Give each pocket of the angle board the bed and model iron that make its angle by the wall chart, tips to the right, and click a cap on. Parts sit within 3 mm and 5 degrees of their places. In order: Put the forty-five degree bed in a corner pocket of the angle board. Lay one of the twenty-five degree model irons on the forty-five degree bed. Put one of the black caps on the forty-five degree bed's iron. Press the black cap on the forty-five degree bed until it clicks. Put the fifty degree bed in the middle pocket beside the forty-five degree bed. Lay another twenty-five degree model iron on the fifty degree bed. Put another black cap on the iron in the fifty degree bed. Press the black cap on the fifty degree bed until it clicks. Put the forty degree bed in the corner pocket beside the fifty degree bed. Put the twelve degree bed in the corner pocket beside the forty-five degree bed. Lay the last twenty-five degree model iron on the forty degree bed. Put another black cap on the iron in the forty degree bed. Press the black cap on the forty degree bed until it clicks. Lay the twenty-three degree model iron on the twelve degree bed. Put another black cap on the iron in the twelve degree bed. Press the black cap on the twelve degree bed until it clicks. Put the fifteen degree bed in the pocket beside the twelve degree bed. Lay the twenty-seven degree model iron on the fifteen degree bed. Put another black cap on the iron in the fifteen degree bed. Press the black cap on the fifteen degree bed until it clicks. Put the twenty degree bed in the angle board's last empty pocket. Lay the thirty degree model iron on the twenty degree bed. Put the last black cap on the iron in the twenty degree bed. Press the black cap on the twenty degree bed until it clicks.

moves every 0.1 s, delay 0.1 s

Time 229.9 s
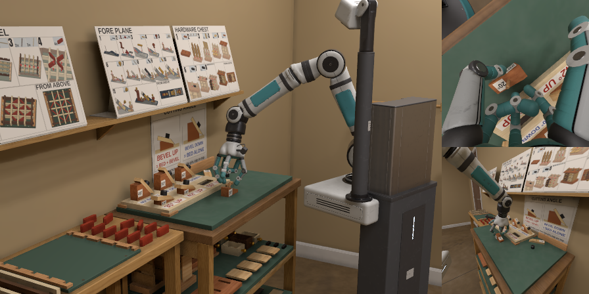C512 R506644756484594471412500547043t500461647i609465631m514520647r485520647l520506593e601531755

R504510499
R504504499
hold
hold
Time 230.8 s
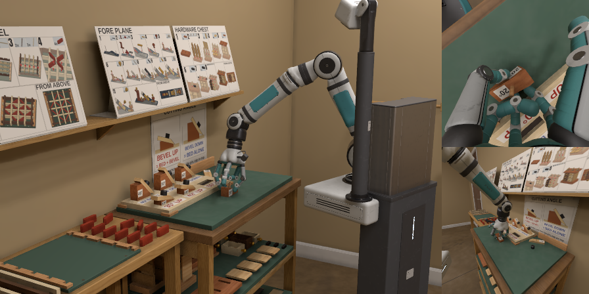C512 R507649756484594471412500547035t500473647i609465631m514520647r485520647l520506593e599532755

Rt500507498m500499500r500499500
Rt500509498m500498500r500498500
Rt500510497m500497499r501497500
Rt500510497m500495499r501495499
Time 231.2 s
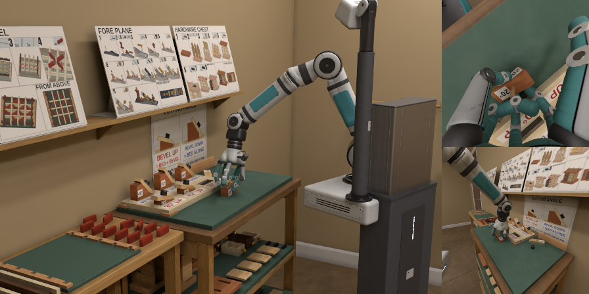C512 R507649756484594471412500547034t500477647i609465631m514521647r485521647l520506593e599532755

Rt500510496m500493498r501493498
Rt500509495m500491497r501491497
hold
hold
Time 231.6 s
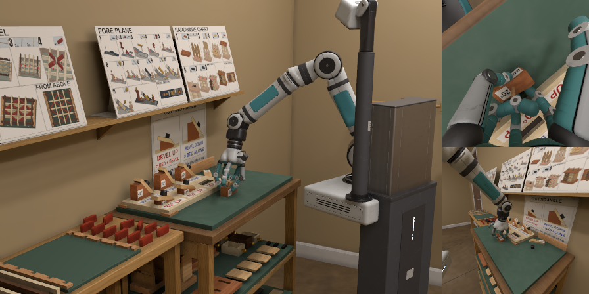C512 R507649756484594471412500547033t500478647i609465631m515521647r486521647l520506593e599532755

hold
R501496500
R501492500
R501489500
R502487500
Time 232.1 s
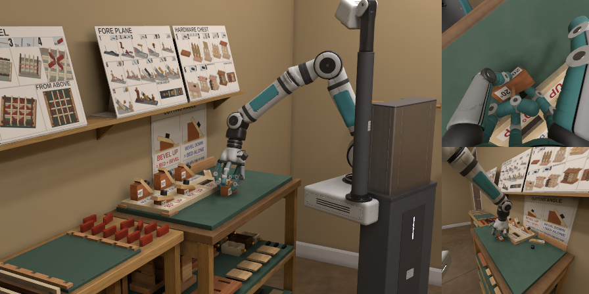C512 R507648756484594471412500547033t500477647i609465631m515521647r486521647l520506593e599532755

R501487500
R501490500
R501494499
hold
